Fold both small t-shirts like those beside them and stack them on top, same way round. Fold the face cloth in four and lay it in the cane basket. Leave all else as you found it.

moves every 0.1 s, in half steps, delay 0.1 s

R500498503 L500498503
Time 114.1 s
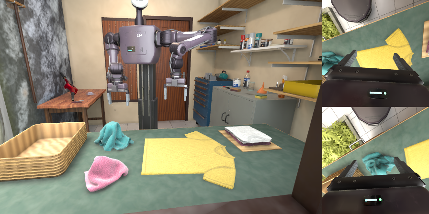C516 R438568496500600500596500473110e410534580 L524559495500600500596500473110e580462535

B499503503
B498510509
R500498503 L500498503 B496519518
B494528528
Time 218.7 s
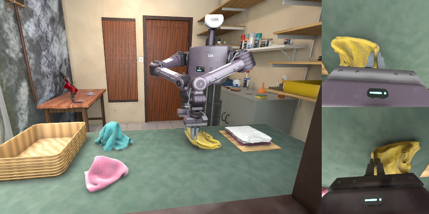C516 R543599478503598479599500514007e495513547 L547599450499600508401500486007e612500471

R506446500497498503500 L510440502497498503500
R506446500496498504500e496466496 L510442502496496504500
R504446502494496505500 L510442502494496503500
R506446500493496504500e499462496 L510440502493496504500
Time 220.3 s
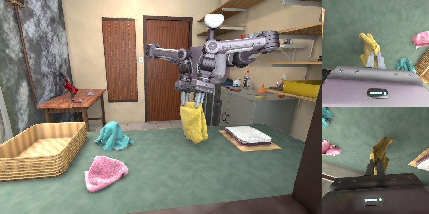C516 R534561472495591458586526545007e488485554 L548557449480596482415474455007e635479468

R472480490495478513500 L493484501495480513500
R472480490495480513500 L490486501495478513500
R474482489495480513500 L490490501495478513500
R472482487495480513500 L489490502495480513500
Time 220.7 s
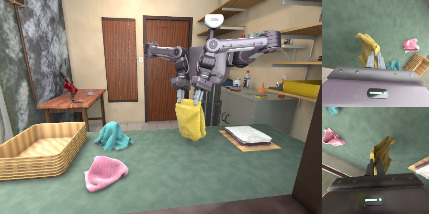C516 R528557469493588454574535557007e486483557 L546555448474593475426464443007e637479467

R472482487497480514500 L487490501495480513500
R472484487497480514500 L487492501497480514500
R474486486497480514500 L487494501497480514500
R474486486497480514500 L486494499498480513500
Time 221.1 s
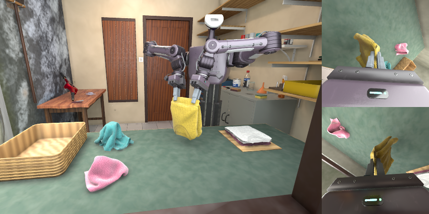C516 R522554466492586450561544566007e484481559 L543553448469590468440456434007e637480467

R474490489498482513500 L486496502498482513500
R478492490498484510500 L487496501498484513500
R485494492498488507500 L491496502500488508500
R490496495498492507500 L494498503500492506500
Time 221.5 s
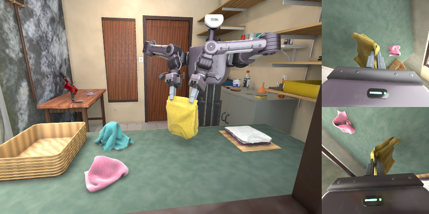C516 R517552463491585448549549572007e484480561 L540552448466587463452451428007e636481467

hold
hold
hold
R500498503
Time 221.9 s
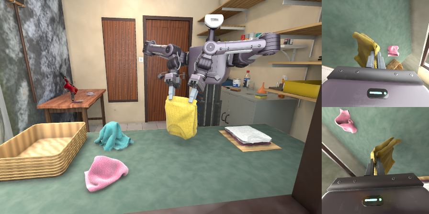C516 R516552463491585448547550573007e484480561 L540553448466586463453450427007e636482467

hold
L499498501
hold
hold
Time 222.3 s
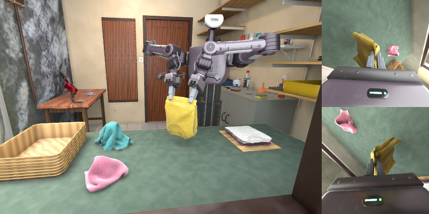C516 R516552463491585448547550573007e484480561 L539553448466586463453450427007e636481467

hold
R503498503500498500500
hold
hold
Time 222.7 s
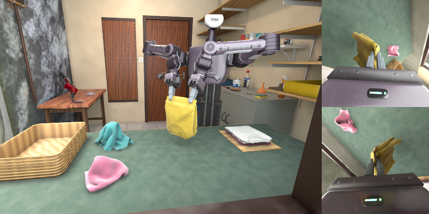C516 R516552463491585448547550573007e484480561 L539553448466586463453450427007e636482467

hold
hold
hold
hold
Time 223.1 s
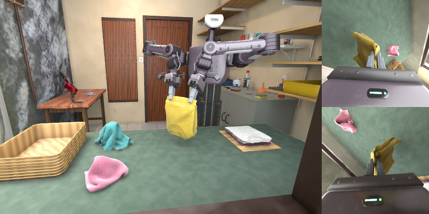C516 R516552463491585448547550573007e484480561 L539553448466586463453450427007e636482467

hold
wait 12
B500500501
B499500506
B496500517
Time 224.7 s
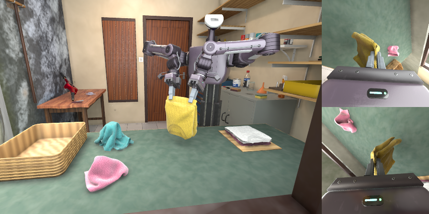C516 R517552462492585448546550573007e484480560 L540553447466586463453450427007e637481467

B493500530
B491500541
B490500551
B488500559
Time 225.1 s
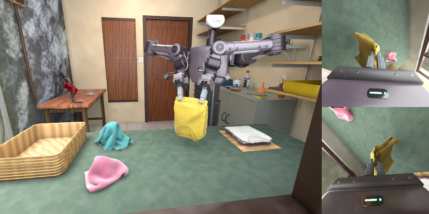C516 R534552456498585447537550578007e489480550 L559552444471586459463450422007e652481475

B486500566
B485500571
B485500575
B484499575
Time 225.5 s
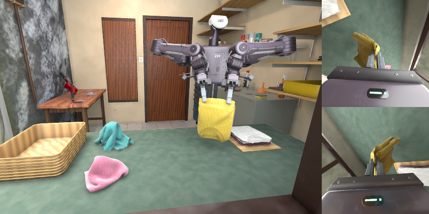C516 R567552450509585448520550585007e503480532 L594553444480586453480450416007e678481494

B484499574
R497498503 B485500571
B487500567
B488500560
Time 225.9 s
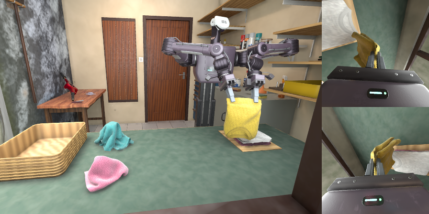C516 R601552452520585451501550587007e520480517 L628552452491586450499450414007e699482519

B489500551
B491500541
B494500530
B496500518
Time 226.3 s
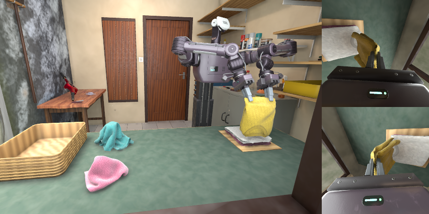C516 R621552456526585454489550586007e532480511 L648552460498586449511450414007e709482536

hold
hold
hold
hold
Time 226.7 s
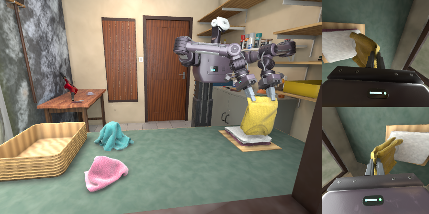C516 R622552456527585455488550586007e533480510 L649553460498586449512450414007e710482538

hold
hold
hold
hold
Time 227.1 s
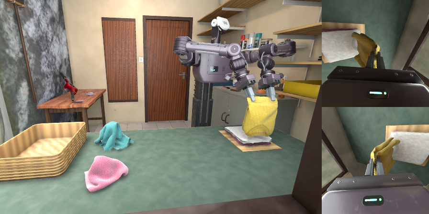C516 R622552457527585455488550586007e533480510 L649552460498586449512450414007e710481538

hold
hold
hold
hold
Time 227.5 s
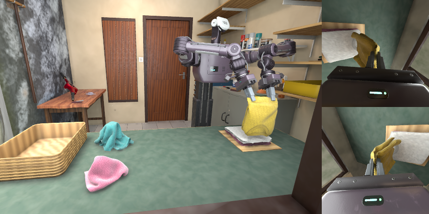C516 R622552457527585455488550586007e533480510 L649553460498586449512450414007e710482538

hold
hold
hold
hold
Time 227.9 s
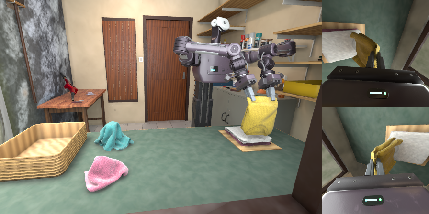C516 R622552457527585455488550586007e533480510 L649553460498586449512450414007e710482538

hold
hold
hold
R500500494 L500500494
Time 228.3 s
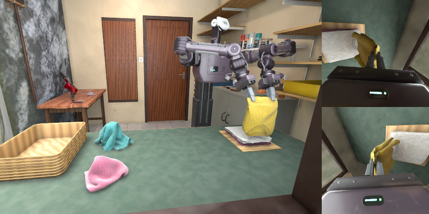C516 R622552457527585455488550586007e533480510 L649553460498586449512450414007e710482538

R501500486 L501500486
R501502477497500500500 L501502477497500500500
R503504468 L504504469
R505506461494500500500 L506506462494498500500
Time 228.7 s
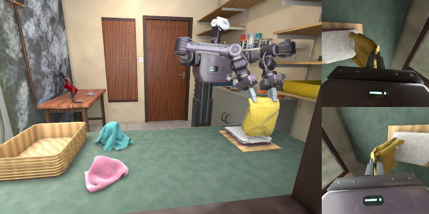C516 R622553451527584454488551585007e535481509 L650554455498586449511449415007e708483536

R506508456493500498500 L506506456
R505510455493500498500 L503510456494500500500
R505512458492500500500 L503512459492500500500
R503520470489500499500 L503520470487500498500
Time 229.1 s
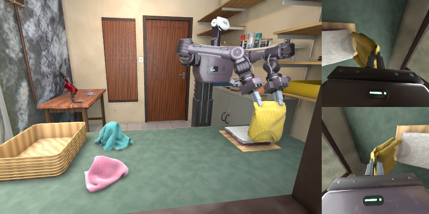C516 R624556440528581449489556582007e538484508 L651557444499583444511444418007e705485534

R501526489486500499500 L502528487486500499500
R497526514487498498500e492510500 L498526513489500499500
R494520535490498498500e483506502 L494518535492498500500e512508508
R492516545493500498500 L494518546492498500500e516504512
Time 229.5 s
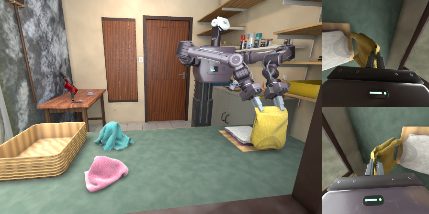C516 R624561442529577443489562578007e536486508 L651562446500579438511439422007e708488535

R492520548494500500500 L494518546492500500500
R494522544494500500500 L494522544493500498500
R495526539494500500500 L494526538494500500500
R494528538493500498500 L495528537494500500500
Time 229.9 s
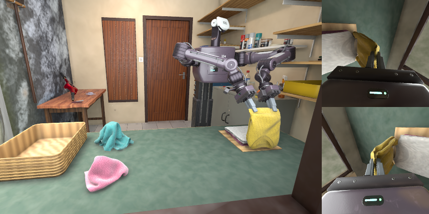C516 R622567451529574439490565575007e532489509 L649567455500575434511434425007e712490537

R494526538492500500500 L495528539493500498500
R495528539493500501500e499512501 L492528539493500498500
R494530538494500500500e499514499 L494528538494500500500
R494530538493498498500e496514498 L495530537494500500500
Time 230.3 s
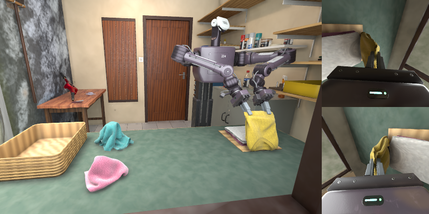C516 R621573459529571436491569572007e531492509 L648574463501572431510431428007e714494539

R494530538493498498500 L495530537492500500500
R494528535494500500500 L495530537
R494530535494500500500 L495528537494500500500e500510500
R495530537492500500500e504516499 L495530537493500498500e497510497
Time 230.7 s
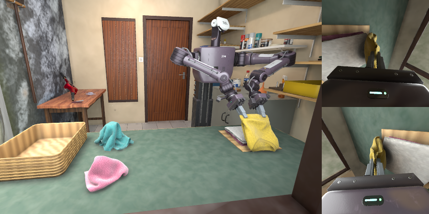C516 R620580467530568433491572568007e530496509 L647581471501569427510428432007e715497540

R494530538492500500500e507512496 L493530536492500500500e499512499
R495528537493500498500e510510499 L495530537492498500500
R495532537493500498500e513512496 L495532537493500498500
R495530537492500500500 L494530535493500498500
